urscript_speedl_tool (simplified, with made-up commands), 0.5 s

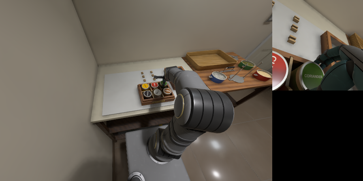R 212 503 478, 0 100 0, 34 0 94, 50, tips 13 7 105, 20 70 105, 5 70 105. Base. Camera 587, 0 78 63, 100 0 0

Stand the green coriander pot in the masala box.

speedl(in_tool([0.000, -0.001, 0.005, 0.00, 0.00, 0.00]), a=5)
rq_move(60)
set_thumb([-0.002, -0.044, 0.003])
set_index([0.002, 0.029, 0.001])
set_middle([0.001, 0.030, 0.003])
set_base([0.000, 0.000, 0.000])
